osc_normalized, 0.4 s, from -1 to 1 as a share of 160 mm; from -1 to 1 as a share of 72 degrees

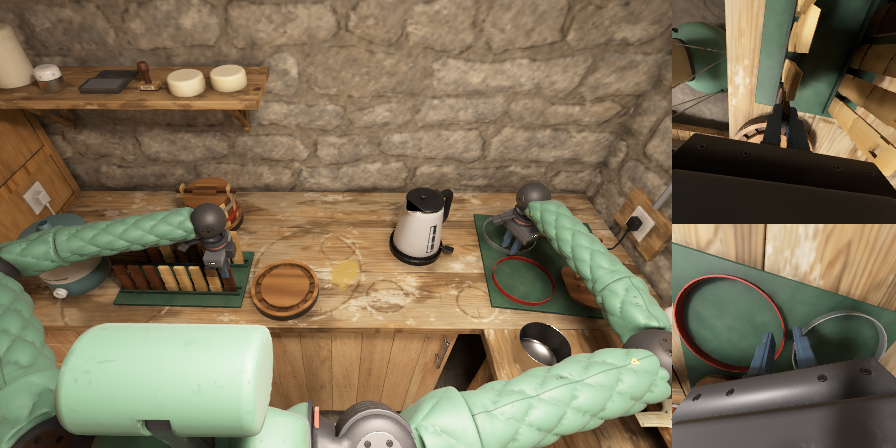R 681 -775 982, 0 0 -100, 95 31 0, 26. L 606 110 1012, 0 0 -100, 100 -8 0, 8. Base. Camera -91 -176 1873, 71 -4 -70, -5 -100 0

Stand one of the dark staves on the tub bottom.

[0.000, 0.000, 0.000, 0.000, 0.000, 0.000, 0.53, 0.002, -0.006, 0.153, 0.001, 0.001, -0.042, 1.00, 0.000, 0.000, 0.000]
